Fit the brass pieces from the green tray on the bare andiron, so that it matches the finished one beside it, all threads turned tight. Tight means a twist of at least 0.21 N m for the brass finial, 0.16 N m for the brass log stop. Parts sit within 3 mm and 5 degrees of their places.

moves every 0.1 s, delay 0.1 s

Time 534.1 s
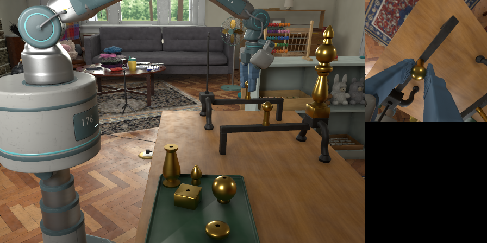C520 R566580557500600499544499410028e481475538

hold
hold
R499496500
hold
hold
R498496500501500500518
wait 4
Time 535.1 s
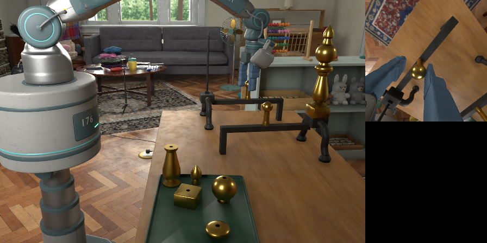C520 R566580557500600500544500410046e481475537

hold
R500499500500492500500
R503499499500478500500
R504499500500464500500
R504499503500453500500
R503499506500448500500
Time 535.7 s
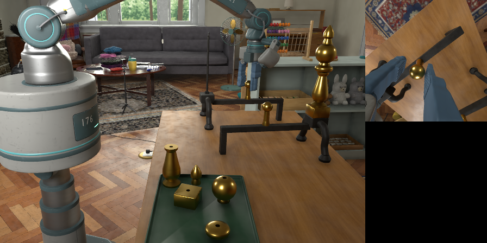C520 R568580557500600500570500428046e482477538

R502499508500447499500
R500499508501447500500
R498498508501447500500
R496498508500447500500
R494498508500447499500
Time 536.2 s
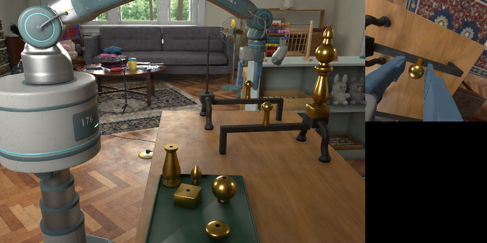C520 R569580562499600500598501520046e483480540

R493499507501447500500
R492498505501447500500
R491498504500447500500
R489498502500447500500
R489498500500447500500
